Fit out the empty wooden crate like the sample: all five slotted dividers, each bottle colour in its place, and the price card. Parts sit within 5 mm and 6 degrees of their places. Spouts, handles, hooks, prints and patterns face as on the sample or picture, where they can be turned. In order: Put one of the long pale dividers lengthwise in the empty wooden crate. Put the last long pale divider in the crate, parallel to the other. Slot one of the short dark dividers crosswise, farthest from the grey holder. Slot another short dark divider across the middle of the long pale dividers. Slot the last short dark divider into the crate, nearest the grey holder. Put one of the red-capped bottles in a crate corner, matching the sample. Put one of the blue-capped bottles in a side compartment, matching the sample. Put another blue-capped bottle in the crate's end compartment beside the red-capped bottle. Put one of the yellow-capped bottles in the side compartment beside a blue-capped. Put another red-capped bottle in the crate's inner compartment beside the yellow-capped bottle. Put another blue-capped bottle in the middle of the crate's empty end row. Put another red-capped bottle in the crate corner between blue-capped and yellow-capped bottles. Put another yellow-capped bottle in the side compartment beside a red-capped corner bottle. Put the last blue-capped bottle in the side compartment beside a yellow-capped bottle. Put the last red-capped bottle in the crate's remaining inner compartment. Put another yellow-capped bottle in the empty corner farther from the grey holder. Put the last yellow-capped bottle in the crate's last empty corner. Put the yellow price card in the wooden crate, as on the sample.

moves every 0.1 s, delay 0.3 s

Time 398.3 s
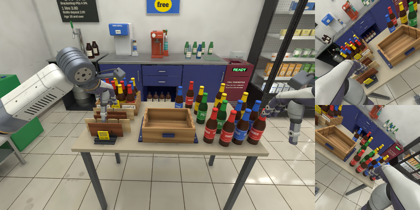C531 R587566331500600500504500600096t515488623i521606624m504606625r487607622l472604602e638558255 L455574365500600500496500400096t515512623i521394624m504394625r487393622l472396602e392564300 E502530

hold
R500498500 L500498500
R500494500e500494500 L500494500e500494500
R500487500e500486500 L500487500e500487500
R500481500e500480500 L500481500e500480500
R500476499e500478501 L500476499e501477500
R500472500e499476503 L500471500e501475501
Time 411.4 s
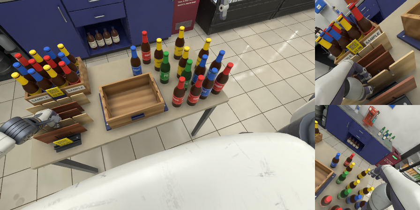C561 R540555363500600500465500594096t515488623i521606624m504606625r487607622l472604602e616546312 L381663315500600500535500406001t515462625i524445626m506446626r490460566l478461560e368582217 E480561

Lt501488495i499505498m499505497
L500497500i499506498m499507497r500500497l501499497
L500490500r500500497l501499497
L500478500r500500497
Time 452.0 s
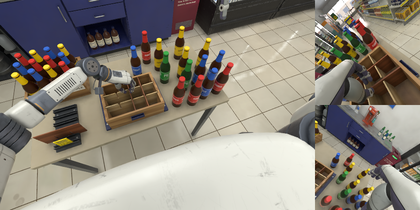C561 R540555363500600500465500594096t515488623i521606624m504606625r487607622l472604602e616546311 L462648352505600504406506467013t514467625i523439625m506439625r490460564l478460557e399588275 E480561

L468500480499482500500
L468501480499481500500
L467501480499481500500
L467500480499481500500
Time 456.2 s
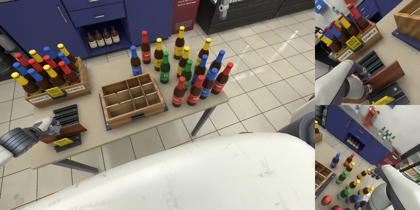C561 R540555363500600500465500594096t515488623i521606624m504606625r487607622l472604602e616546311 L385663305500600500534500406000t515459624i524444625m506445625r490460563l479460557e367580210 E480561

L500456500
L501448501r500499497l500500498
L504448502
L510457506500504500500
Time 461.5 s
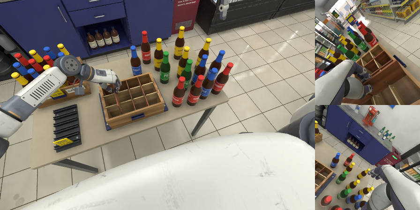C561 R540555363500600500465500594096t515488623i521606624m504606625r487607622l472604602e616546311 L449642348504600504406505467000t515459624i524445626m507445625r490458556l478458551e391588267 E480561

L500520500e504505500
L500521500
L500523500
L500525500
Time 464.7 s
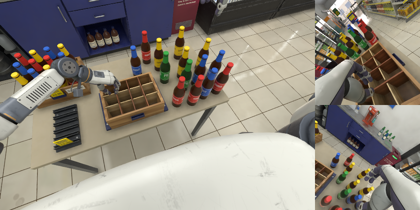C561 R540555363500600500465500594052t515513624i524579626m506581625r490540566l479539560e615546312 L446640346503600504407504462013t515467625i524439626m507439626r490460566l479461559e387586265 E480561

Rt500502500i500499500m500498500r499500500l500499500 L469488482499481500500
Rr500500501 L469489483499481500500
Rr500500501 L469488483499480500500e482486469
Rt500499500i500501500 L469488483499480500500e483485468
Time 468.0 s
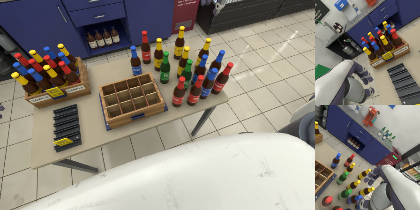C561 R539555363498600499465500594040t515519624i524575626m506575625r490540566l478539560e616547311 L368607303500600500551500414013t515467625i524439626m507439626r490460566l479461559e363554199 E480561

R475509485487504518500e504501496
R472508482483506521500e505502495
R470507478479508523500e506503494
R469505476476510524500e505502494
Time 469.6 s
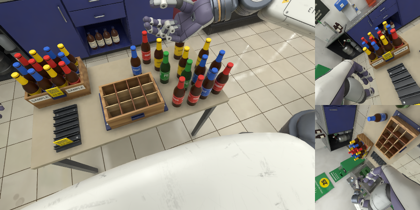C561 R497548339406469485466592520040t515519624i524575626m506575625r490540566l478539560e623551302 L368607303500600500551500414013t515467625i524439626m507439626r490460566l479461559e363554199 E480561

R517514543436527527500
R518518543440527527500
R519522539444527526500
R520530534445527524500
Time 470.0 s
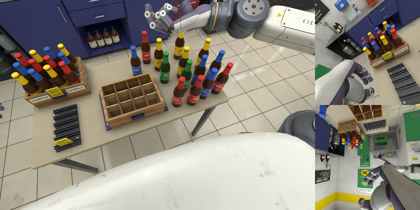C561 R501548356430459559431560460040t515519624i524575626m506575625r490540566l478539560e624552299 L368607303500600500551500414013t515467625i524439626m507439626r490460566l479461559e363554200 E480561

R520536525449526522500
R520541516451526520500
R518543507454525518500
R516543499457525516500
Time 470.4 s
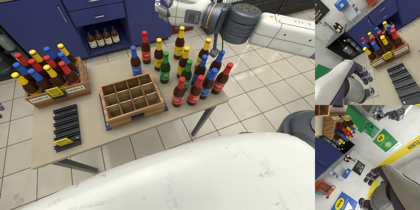C561 R511560374470510595405494471040t515519624i524575626m506575625r490540566l478539560e623553301 L368607303500600500551500414013t515467625i524439626m507439626r490460566l479461559e363554199 E480561

R515541493460524513500
R513538488464522510500
R511535484466521508500e497500505
R509530482470519506500
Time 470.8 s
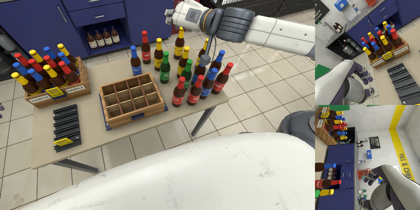C561 R521583376494571570412464529040t515519624i524575626m506575625r490540566l478539560e621555304 L368607303500600500551500414013t515467625i524439626m507439626r490460566l479461559e363554199 E480561

R508525481474517504500
R507522481477515503500
R506516483481512502500
R505512486485510501500
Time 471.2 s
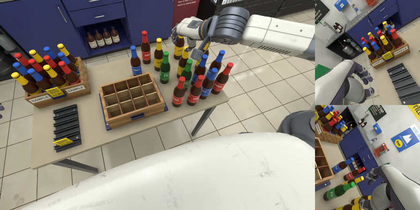C561 R525596369499594535428475564040t515519624i524575626m506575625r490540566l478539560e620556305 L368607303500600500551500414013t515467625i524439626m507439626r490460566l479461559e363554199 E480561

R503509489489507500500
R502506493493505500500
hold
R500501499499501500500
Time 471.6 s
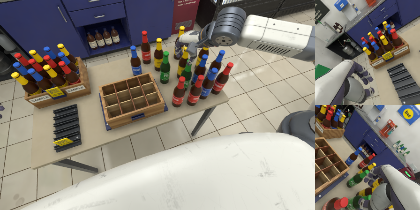C561 R528604361500600507442494581040t515519624i524575626m506575625r490540566l478539560e619556306 L368607303500600500551500414013t515467625i524439626m507439626r490460566l479461559e363554199 E480561

hold
hold
R500505499
R500511498
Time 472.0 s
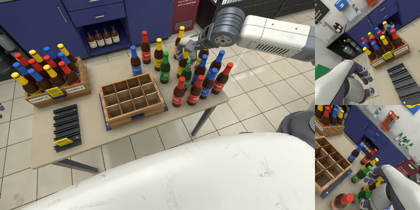C561 R528606359500600500446500584040t515519624i524575626m506575625r490540566l478539560e619557306 L368607303500600500551500414013t515467625i524439626m507439626r490460566l479461559e363554199 E480561

R501521496499501500500
R501529495500502500500
R501530495500502500500
R501525496
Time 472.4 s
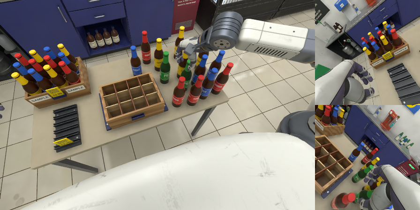C561 R529611358500600500447500585040t515519624i524575626m506575625r490540566l478539560e619558306 L368607303500600500551500414013t515467625i524439626m507439626r490460566l479461559e363554199 E480561

R501517498500501500500
R501511498
hold
R500502500
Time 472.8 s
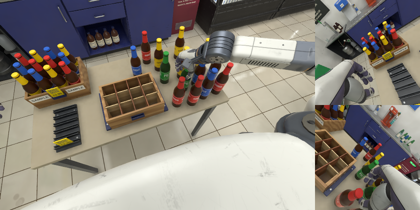C561 R529621356500600500448500586040t515519624i524575626m506575625r490540566l478539560e619561306 L368607303500600500551500414013t515467625i524439626m507439626r490460566l479461559e363554199 E480561

hold
hold
R500507500i500499500
R500515500t500505500i500495500m500495500
R500521500t500507499i500496499m500496499r500500499l501501499
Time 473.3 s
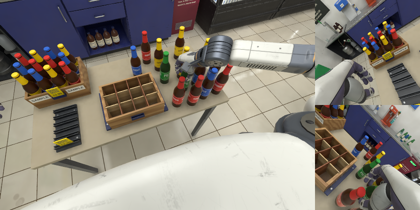C561 R529623356500600500449500586040t515519624i524575626m506575625r490540566l478539560e619561306 L368607303500600500551500414013t515467625i524439626m507439626r490460566l479461559e363554199 E480561

R500522500t500504500i500495500m500496500l501501500
R500518500t500503500i500495500m500495500
R500513500e498502502
R500507500t500503500i500495500m500495500e499499502
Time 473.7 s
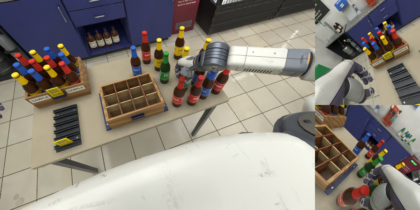C561 R529629356500600500449500586032t515524624i524571625m506571625r490540566l479539559e618563306 L368607303500600500551500414013t515467625i524439626m507439626r490460566l479461559e363554199 E480561

R500503500t500503500i500495500m500495500
Rt500503500i500500499m500498500
Rt500504499i500497499m500498499
Rt501515496i499493498m500494497r500501498l500500498
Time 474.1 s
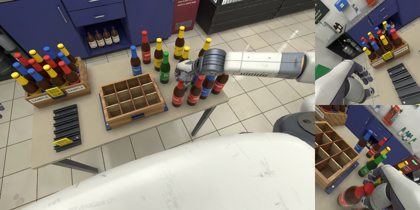C561 R529634356500600500449500586025t515526624i524566626m506566625r490540566l479539560e617564307 L368607303500600500551500414013t515467625i524439626m507439626r490460566l479461559e363554199 E480561

Rt502525492i498487496m499488495r500500497
Rt503526491i498486496m499487495r500500497l500500497
R500501500t503526491i498485496m499486495r500500497
R500500500r500500497l501500498
R500495500500499500500i497486495r500500497l501501498
R500487500500497500500r500500497l501501498
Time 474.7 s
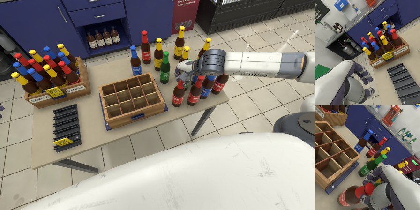C561 R529634356500600500449500586021t515529624i524564625m506564625r490540563l479540557e617564307 L368607303500600500551500414013t515467625i524439626m507439626r490460566l479461559e363554199 E480561

R499472501500493500500
R496458500500490500500t503527490r500501497l500500498
R490449500500488500500
R484447500500485500500l500500498
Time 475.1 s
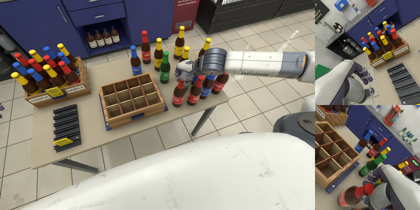C561 R529632356500600499447500585020t515528624i523563625m505563625r490540560l479540555e618563306 L368607302500600500551500414013t515467625i524439626m507439626r490460566l479461559e363554199 E480561

R474451502500483500500
R466458502500483500500r499501499l500501499
R458467503500483500500
R453476503500484500500e466502533
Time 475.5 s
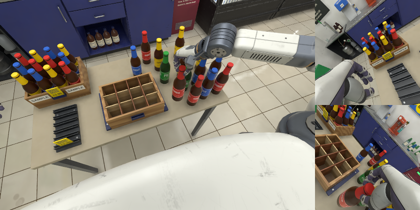C561 R525614356500600500433501574020t515528624i523564625m505563625r490541557l479540552e618558307 L368607303500600500551500414013t515467625i524439626m507439626r490460566l479461559e363554199 E480561

R448485502500485501500t502526490r500502499l500501499e460501534
R448492502500487501500
R446496502500487500500
R447497503500488500500
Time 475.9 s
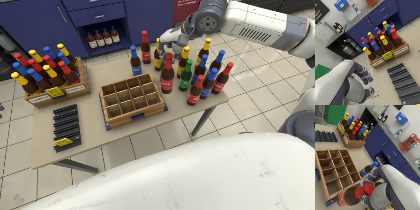C561 R509600357501600500417501556020t515528624i523564625m505563625r490542556l478541551e607559319 L368607302500600500551500414013t515467625i524439626m507439626r490460566l479461559e363554199 E480561

R447498502500488500500
R448498502501488501500
R448498502501488501500
R447498502500488501500e448498513
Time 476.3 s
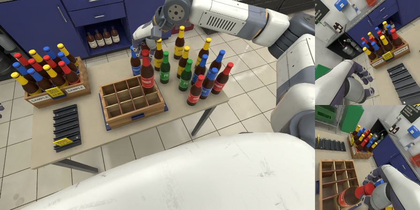C561 R484598358501600499407501537020t515528624i523564625m505563625r490543556l478542551e583561333 L368607302500600500551500414013t515467625i524439626m507439626r490460566l479461559e363554199 E480561

R447498502500488500500
R447498502501488500500
R450498502501488501500
R455499502500489501500
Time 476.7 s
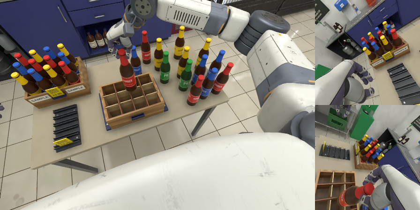C561 R461598360501600499402501519020t515528624i523564625m505563625r490543556l478542551e561561339 L368607302500600500551500414013t515467625i524439626m507439626r490460566l479461559e363554199 E480561

R464505501500490501500
R475510500501492501500
R488511500501494500500
R496507500
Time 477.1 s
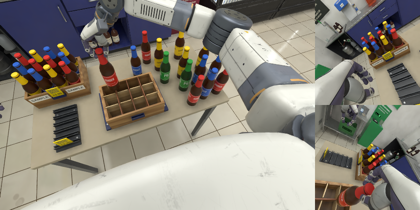C561 R443598361501600499400501504020t515528624i523564625m505563625r490543556l478542551e544562339 L368607302500600500551500414013t515467625i524439626m507439626r490460566l479461559e363554199 E480561

R500503500500499500500
Rt501526490
hold
hold
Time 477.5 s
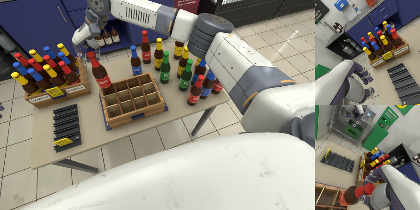C561 R436603361501600500400501495020t515528624i523564625m505563625r490543556l478542551e536564337 L368607302500600500551500414013t515467625i524439626m507439626r490460566l479461559e363554199 E480561

hold
hold
R501497499
hold
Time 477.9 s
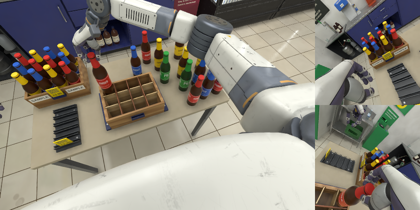C561 R436604361501600500400501495020t515528624i523564625m505564625r490543556l478542551e536564337 L368607302500600500551500414013t515467625i524439626m507439626r490460566l479461559e363554199 E480561

hold
hold
R500503500501500501500
R500510501501499502500
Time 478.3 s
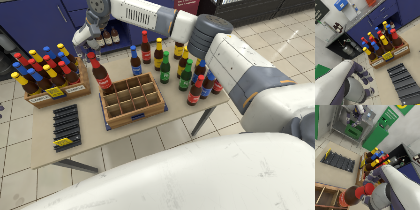C561 R436603361500600500400500495020t514528624i523564625m505564625r490543556l478542551e536564337 L368607302500600500551500414013t515467625i524439626m507439626r490460566l479461559e363554199 E480561

R501516500
R501520500e501509498
R500528499500499500500e499512497
R500535499500498500500e498516495
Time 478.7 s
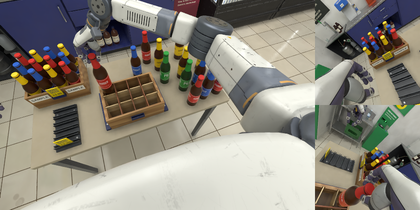C561 R436607361499600500400499494020t514528624i523564625m505564625r490543556l478542551e536567337 L368607302500600500551500414013t515467625i524439626m507439626r490460566l479461559e363554199 E480561

R500538499e497518494
R500535500e497516494
R500526499
R501518499t501520494i499490497m500490496
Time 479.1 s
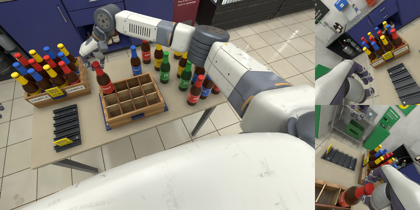C561 R436620361499600500400499492020t514528624i523564625m505564625r490543556l478542551e536573335 L368607302500600500551500414013t515467625i524439626m507439626r490460566l479461559e363554199 E480561

R501510500t500507498i500496499m500496498
R500505500t500499500i500501500m500501500
Rt500497500i499503500m500503500
Rt500496500i499505500m500505500
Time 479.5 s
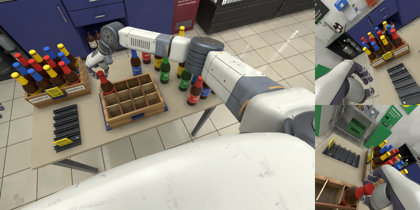C561 R436631361499600500400499492020t514528624i523564625m505564625r490543556l478542551e535577333 L368607302500600500551500414013t515467625i524439626m507439626r490460566l479461559e363554199 E480561

Rt500494500i500507500m500508500r500498504l500498503
Rt500496500i500506500m501506500r500499503l500499503
Ri501503500m501503500r500498507l501498506
Rm501500500r500499504l501499503
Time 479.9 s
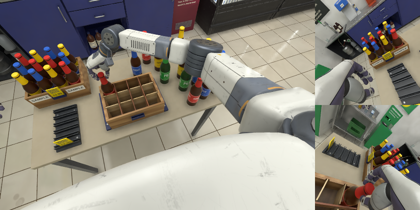C561 R435632361499600500400499492027t514525624i523567625m505567626r490543556l478542551e534578333 L368607303500600500551500414013t515467625i524439626m507439626r490460566l479461559e363554200 E480561

R500501500i500499500l501498504 L500500500
Ri500499500r500500502
Rr500500502l500499502
Rr500500502l500500502
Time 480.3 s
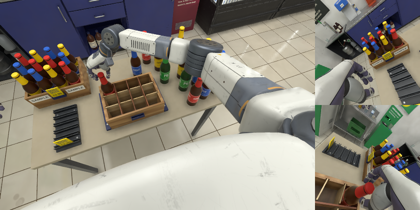C561 R436632361499600500400499492036t514521624i524573626m506573626r490541562l478540556e534578333 L368607303500600500551500414013t515467625i524439626m507439626r490460566l479461559e363554199 E480561

Rr500500502
hold
R500496500i500501500r500499501
R500488500
R502475501t501498501i500503500m500503500
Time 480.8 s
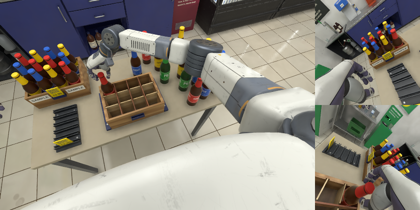C561 R436632361499600500400499492036t514521624i524572625m506572626r490541565l478539559e534578333 L368607303500600500551500414013t515467625i524439626m507439626r490460566l479461559e363554200 E480561

R507462502
R520462505t501498500
R537476509e534488509
R550491512e544495506
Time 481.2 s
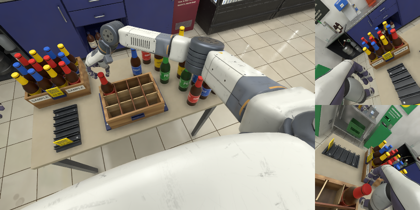C561 R436625361499600500400499492039t515520624i524574626m506574626r490540566l478539559e537574335 L368607303500600500551500414013t515467625i524439626m507439626r490460566l479461559e363554199 E480561

R554499514e545500502
R554501513499499500500e544502498
R554501513e543501496
R552501513e541499494
